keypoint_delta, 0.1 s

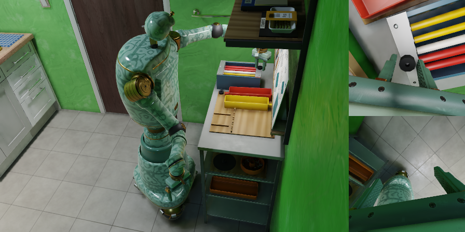R -97 1259 899, 0 100 0, -76 0 -65, 110. L 443 1114 1705, 0 100 0, -70 0 71, 42. Base. Camera 1255, -6 65 76, 100 10 0

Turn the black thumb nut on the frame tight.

R500500500 L500500501483499472515499528 B500500500
